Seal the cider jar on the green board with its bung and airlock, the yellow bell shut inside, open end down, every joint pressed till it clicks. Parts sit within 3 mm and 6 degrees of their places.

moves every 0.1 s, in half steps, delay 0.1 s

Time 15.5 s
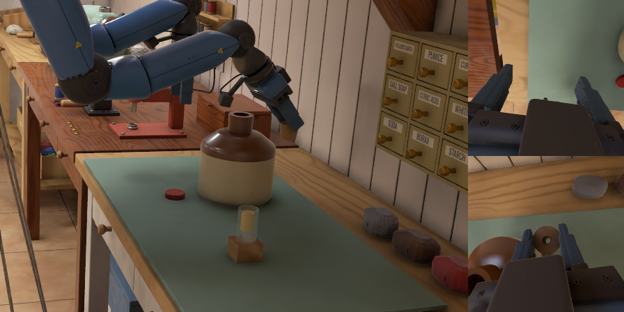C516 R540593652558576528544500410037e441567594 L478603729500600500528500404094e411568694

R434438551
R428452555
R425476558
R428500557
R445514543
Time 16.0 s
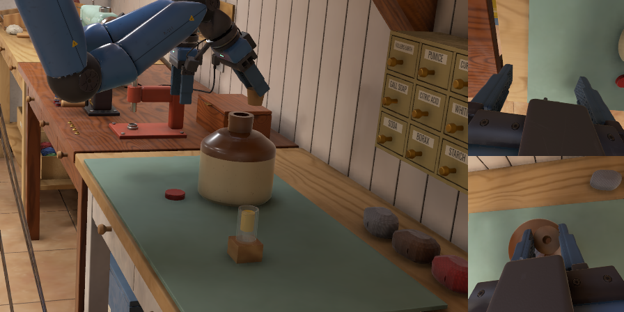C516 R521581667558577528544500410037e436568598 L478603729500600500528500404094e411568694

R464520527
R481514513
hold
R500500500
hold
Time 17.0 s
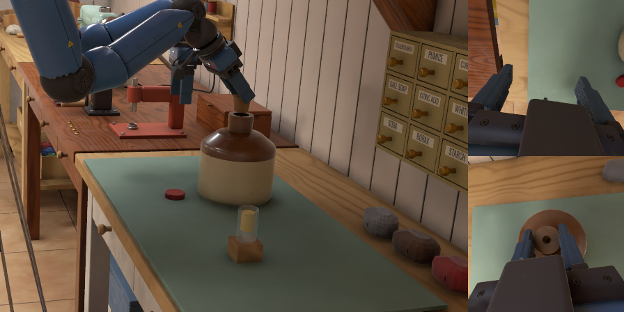C516 R517587673558577528544500410037e432568600 L478603729500600500528500404094e411568694

R500520500
R498520499
R498516499499500502500
R498518499499500504513
hold
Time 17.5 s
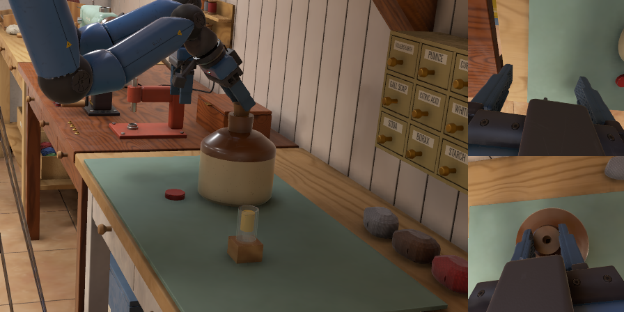C516 R517591673558576529544500410037e432569599 L478603729500600500528500404094e411568694

hold
hold
hold
hold
R500496500
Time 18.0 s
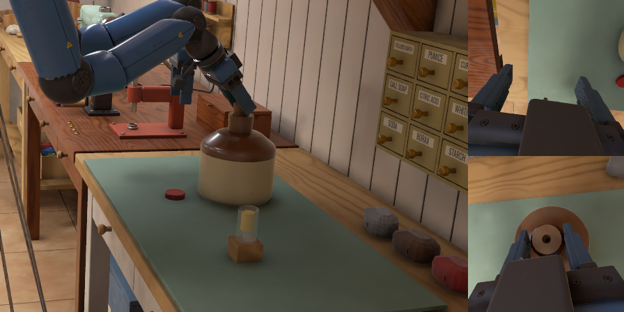C516 R517593673557577528544500410050e432569599 L478603729500600500528500404094e411568694

R502476501
R504460501501500498500
R504470501
hold
R500498500
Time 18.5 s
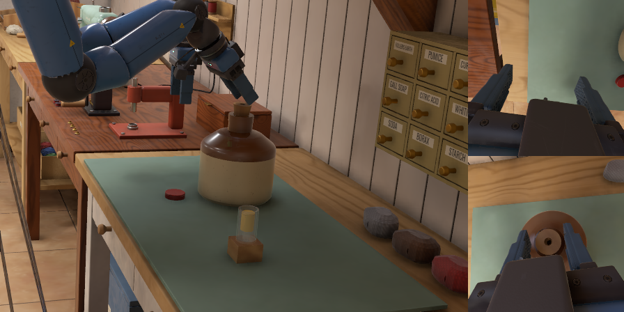C516 R518587673558577528544500410050e433568600 L478603729500600500528500404094e411568694

hold
R498500499500500500472
hold
hold
hold
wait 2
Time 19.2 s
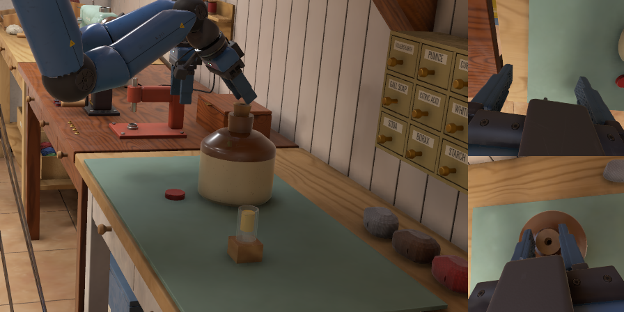C516 R517587673558577528544500410030e433568600 L478603729500600500528500404094e411568694

hold
R500498500
R500500500
R500508500
R500516500
R500518500
R499524497497500503500
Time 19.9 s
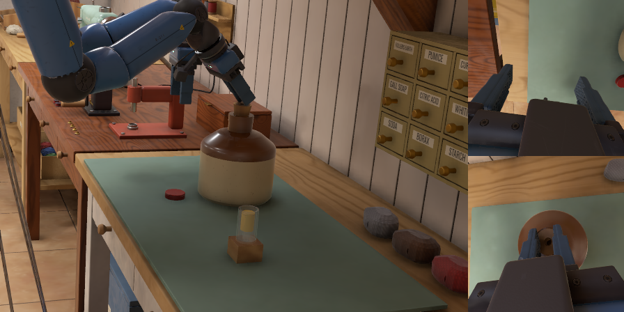C516 R518588673558576529544500410022e433568600 L478603729500600500528500404094e411568694

R499532497
R499536497496500505500
R499532497
hold
R501530498
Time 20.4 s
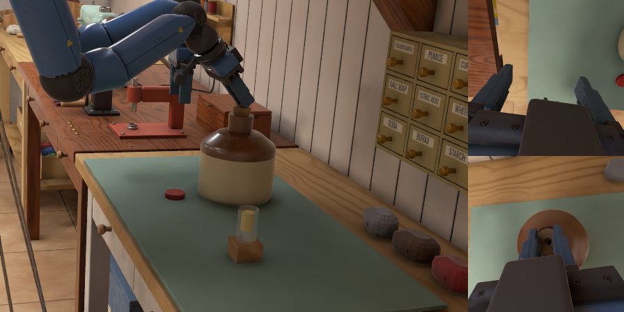C516 R517590673558576528544500410022e433568600 L478603729500600500528500404094e411568694

hold
R499524497496500505503
R494496494
R482474484499498502517
R461490469500494500500
R439532454499492502521
R430558449499492504500
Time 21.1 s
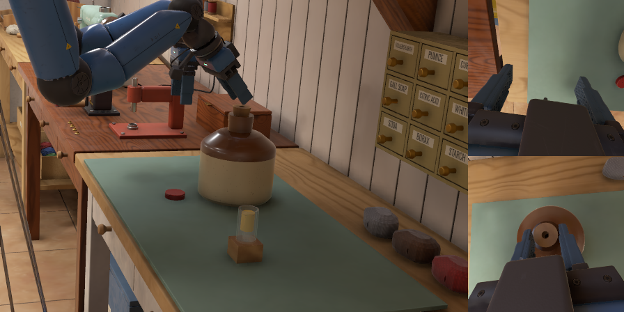C516 R515587671557577529545500411038e430570596 L479603730500600500528500404094e411568694

R431568451497492503508
R436576463497492503500
R438584476499492504505
R443590488499492504500
R445590495497492503500
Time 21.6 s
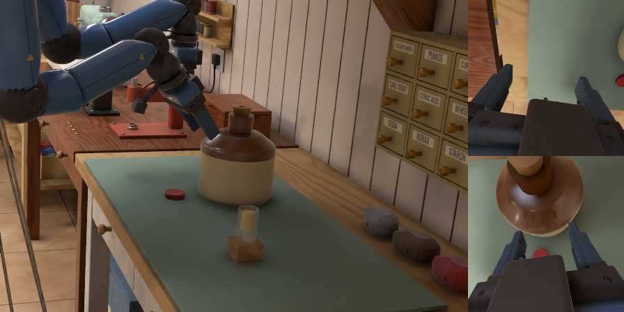C516 R495607659552579532553500415065e414575579 L478603729500600500528500404094e411568694

R447590502497492503500
R453586508499492504500
R465568510499494504500
R476548509
R487524507499498502500
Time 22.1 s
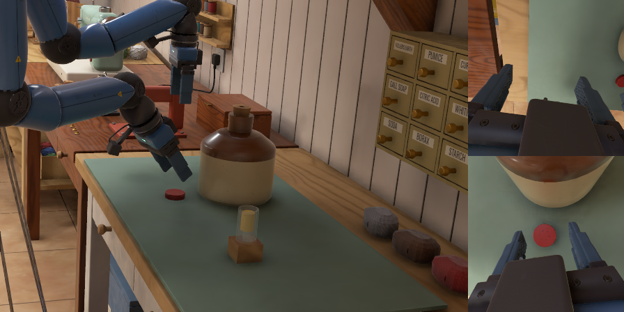C516 R482630660547582533558500419065e409575574 L478603729500600500528500404094e411568694

hold
hold
hold
R509516505
R516530509
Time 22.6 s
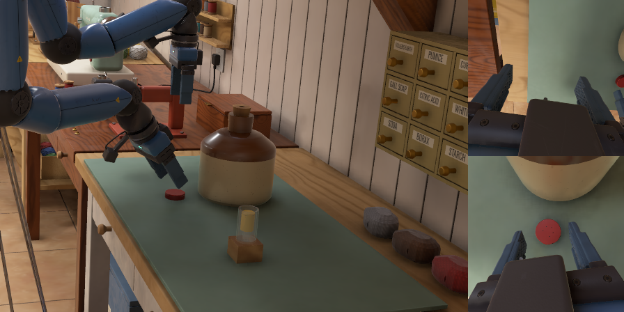C516 R480633660546582534559500419065e410575574 L478603729500600500528500404094e411568694

R516532509
R511526505500500500491
R504520501
R500510500
hold
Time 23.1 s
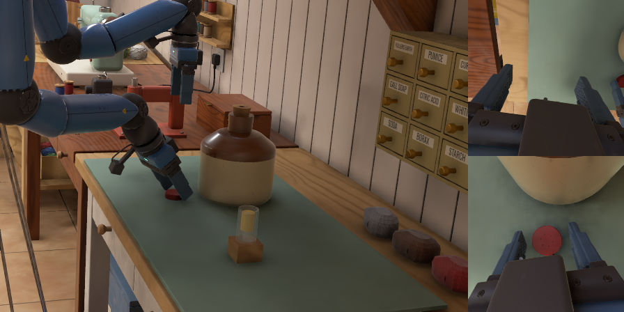C516 R484641662546582533559500419065e412575578 L478603730500600500528500404094e411568694

R499500502
R499500502500500500460
R500500500500500500460
R500500500500500500460
R500500500500500500490
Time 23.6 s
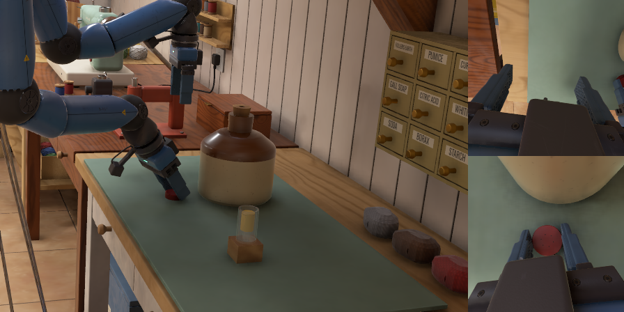C516 R483642662546582534559500419044e412575578 L478603729500600500528500404094e411568694

R500500500500500500490
R500500500500500500490
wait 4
R502474494
R507448483
R520440456
R533442429
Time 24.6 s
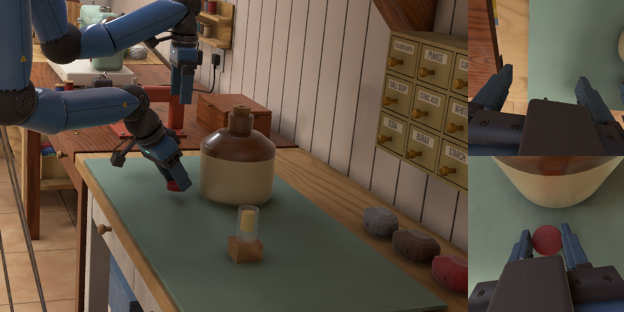C516 R485634660546582534559500419044e411575577 L478603730500600500528500404094e411568694

R539446416
R542450413
R545452411
R543454409
R543456409
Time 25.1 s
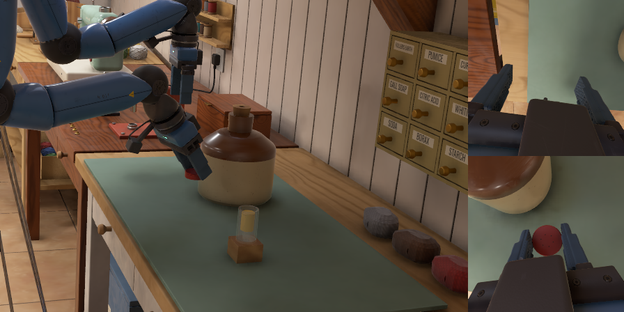C516 R496620636546582534559500419044e404575570 L478603729500600500528500404094e411568694

R544458407
R544464405
R547472404
R548480402
R548488402
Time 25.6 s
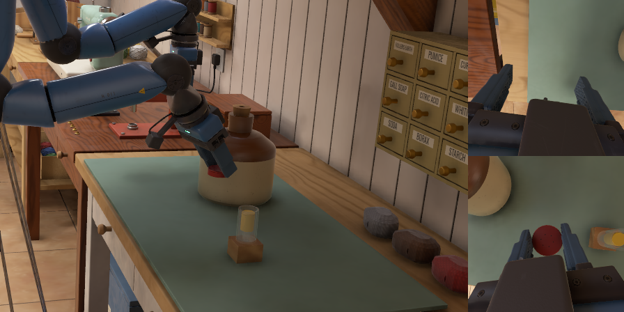C516 R507610610546582534559500419044e403575572 L478603729500600500528500404094e411568694

R548502402
R546514407
R535518427
R524516451
R510508474
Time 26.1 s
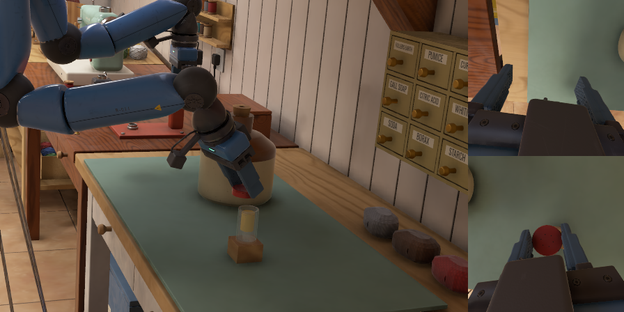C516 R519612587546582534559500419044e412575574 L478603729500600500528500404094e411568694

R502502492
hold
hold
R503512503
R507524504
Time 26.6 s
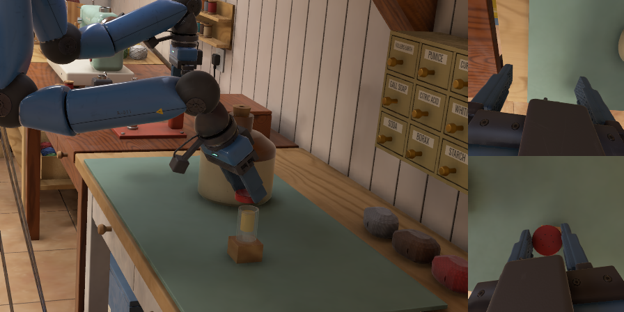C516 R519613585546582533559500419044e413575574 L478603729500600500528500404094e411568694

R506524502
R502518501
R498516499
R497518501
R500520500499500502500
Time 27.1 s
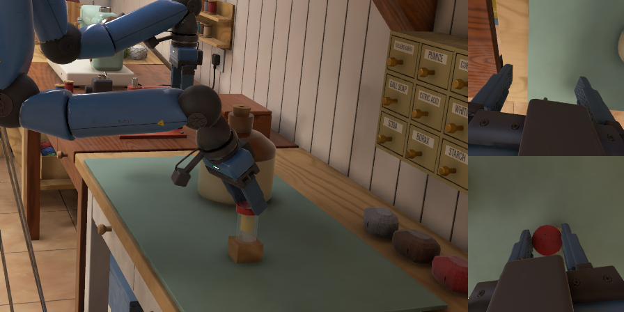C516 R520619586546582534559500419044e414575574 L478603729500600500528500404094e411568694

R498520499497500503500
R498522499
hold
hold
R498486499499500502500
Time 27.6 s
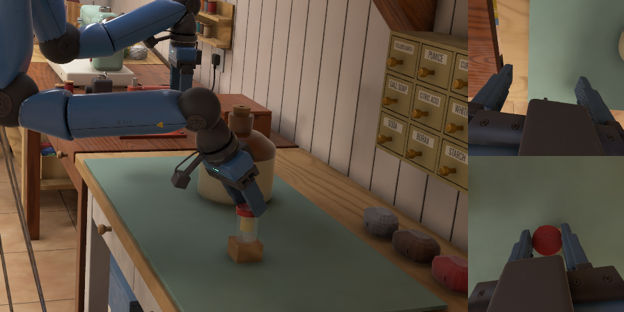C516 R520620586546582533559499419044e414575574 L478603730500600500528500404094e411568694

R499450502502500501500
R503414511
R497404522
R494414546
R494430572
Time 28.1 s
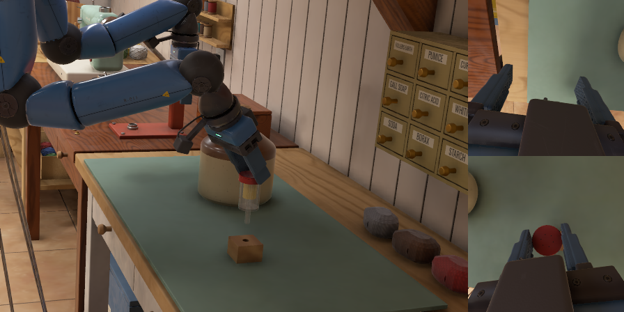C516 R520602589546582533559500419044e415575574 L478603729500600500528500404094e411568694

R494446586
R495454591
R496456593
R494456594
R492456594
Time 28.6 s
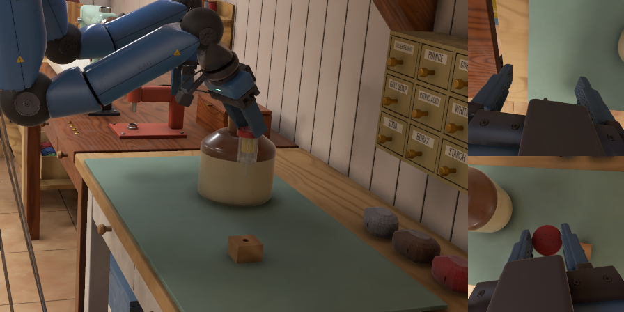C516 R519588613546582533559500419044e420574576 L478603729500600500528500404094e411568694

R492456592
R494456592
R494458594
R494458594
R494456592
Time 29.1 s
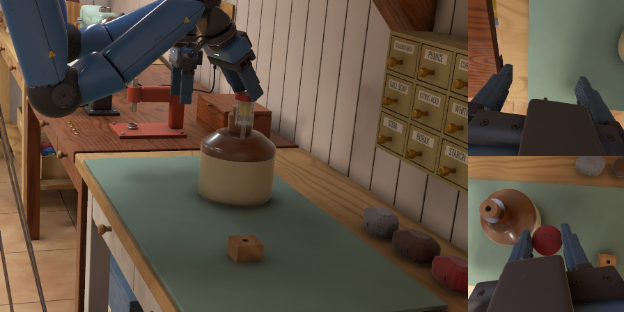C516 R517577639546582533559500419044e430572585 L478603729500600500528500404094e411568694

R493456590
R493460584
R494468567
R496478547
R497488522
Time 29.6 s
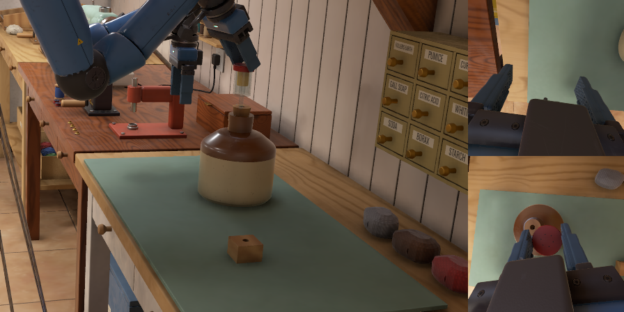C516 R515567660546582533559500419044e439566599 L478603730500600500528500404094e411568694

hold
hold
hold
hold
R505502531
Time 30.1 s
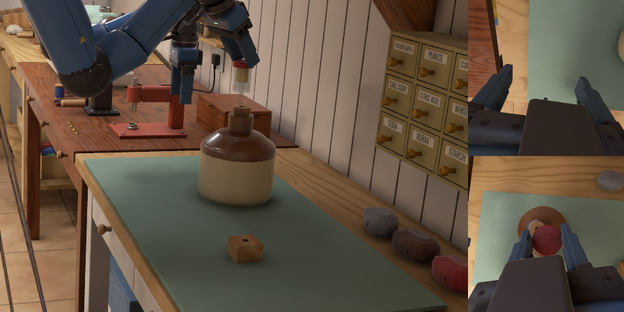C516 R515566663546582534559500419044e440565601 L478603729500600500528500404094e411568694

R507506557
R505506550
R503506530
R502512513
R499514502
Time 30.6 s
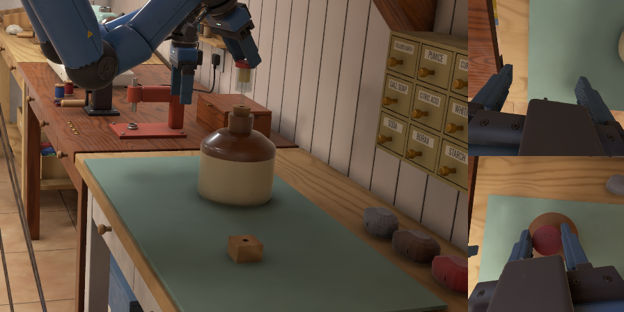C516 R517568673546582534559500419044e442563606 L478603730500600500528500404094e411568694

R499520497
R500522500
R500524500
R500524500
R498524499
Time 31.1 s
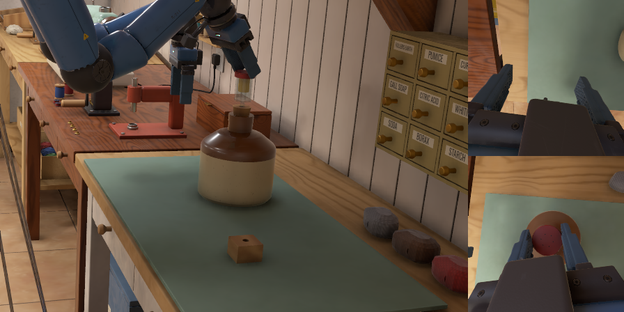C516 R517574673546582534559500419044e440564604 L478603729500600500528500404094e411568694

R498522499
R498524499497500501500
R499530497496500505500
R499532497
hold
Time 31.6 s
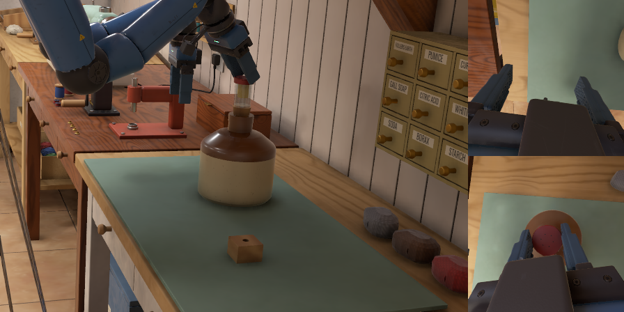C516 R517576673547582534559500419044e439565603 L478603729500600500528500404094e411568694

hold
R500514500497500503500
R500500500500500500500
R500496500
hold
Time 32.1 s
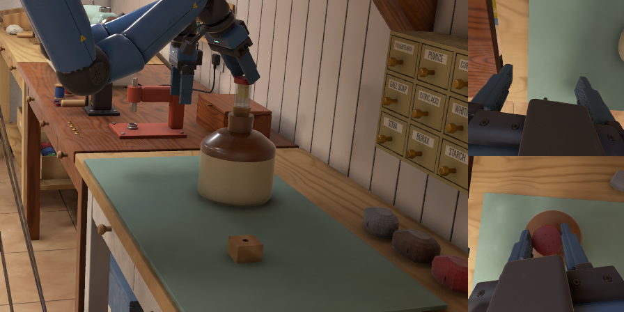C516 R517576673547582534559500419044e439565603 L478603729500600500528500404094e411568694

hold
hold
R500496500501500498522
hold
hold
hold
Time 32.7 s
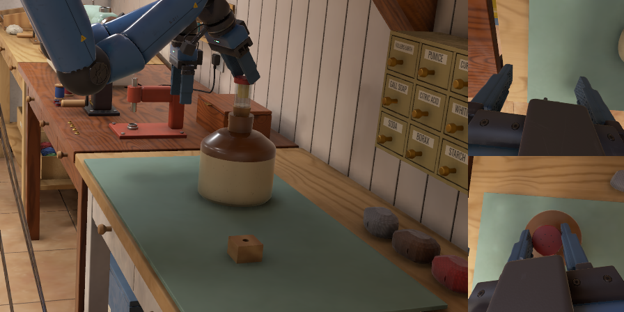C516 R517576673547582534559500419044e439565603 L478603729500600500528500404094e411568694

hold
hold
R494500498
R479496485
R459490470
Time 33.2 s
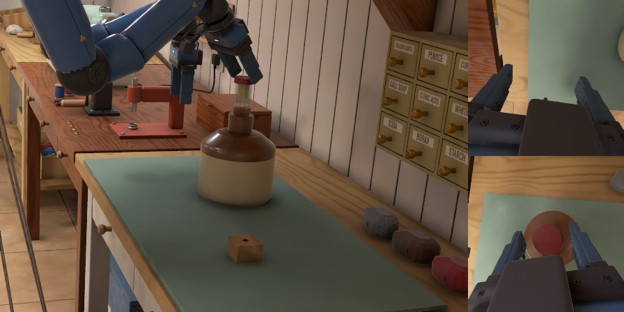C516 R516575673547581534559500419066e439565603 L478603729500600500528500404094e411568694

R438482456
R429480446
R439484454
R456488467
R478494483
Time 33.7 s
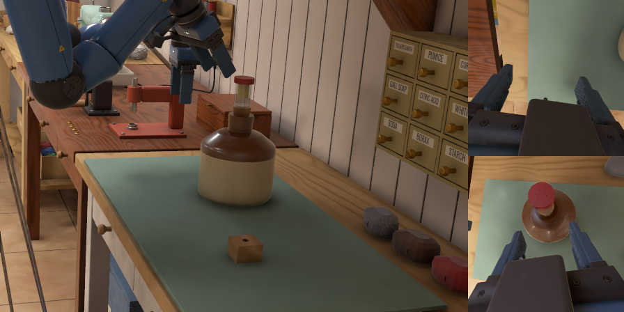C516 R500571661547581534559500419066e429570595 L478603729500600500528500404094e411568694

R495500496
hold
hold
hold
hold
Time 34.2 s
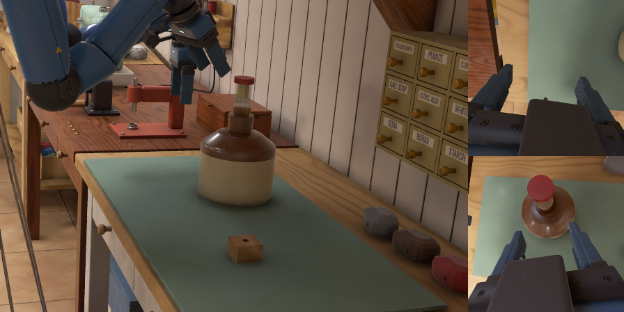C516 R499571660547581534559500419066e427571593 L478603730500600500528500404094e411568694

hold
hold
hold
hold
hold
hold
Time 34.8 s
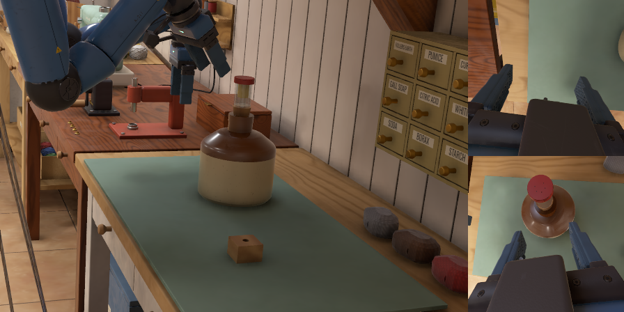C516 R499571660547581534559500419066e427571593 L478603729500600500528500404094e411568694

hold
hold
hold
hold
hold
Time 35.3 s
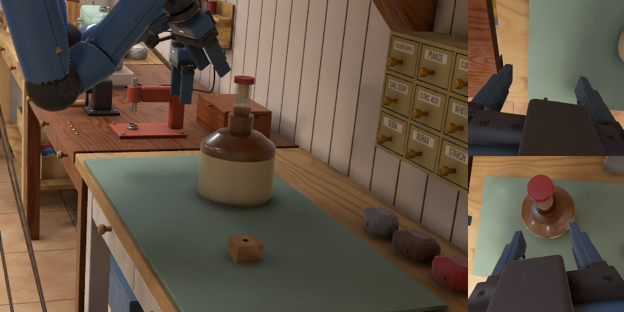C516 R498571660547581534559500419066e427571593 L478603729500600500528500404094e411568694

done
